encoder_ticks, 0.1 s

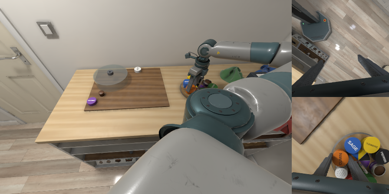R joints 81 121 -93 121 -92 78 10, 209 -658 66, -1 0 -100, -17 -99 0, 56. L joints -1 116 14 129 118 -83 41, 379 422 273, 0 0 -100, 0 100 0, 128. Torso joints 731. Base. Head -51 49. Camera 101 -61 574, 42 -51 -75, -77 -64 0
2968,3424,988,3421,1007,2940,2157,56,2035,3364,2205,3520,3386,1105,2516,128,731,0,0,2048,1473,2601

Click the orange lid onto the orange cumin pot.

2966,3421,975,3418,1000,2927,2158,74,2034,3364,2205,3521,3385,1105,2516,128,731,0,0,2048,1474,2601
